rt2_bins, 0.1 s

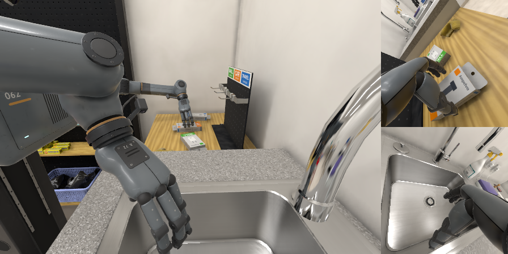R 522 -262 192, 0 0 -100, 82 -57 0, 96, tips 17 -13 122, 29 106 123, 6 107 125, -18 107 121. L 514 502 50, 18 3 -98, -20 98 -1, 86, tips 17 3 123, 28 -97 125, 6 -101 124, -18 -103 122. Base. Camera 593 -466 440, -5 92 -40, 100 5 0

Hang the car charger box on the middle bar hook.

0 128 128 128 128 128 128 0 128 128 128 128 128 128 128 128 128 128 128 128 128 128 123 128 128 128 53 128 125 128 128 130 128 128 130 128 128 129 128 128 128 128
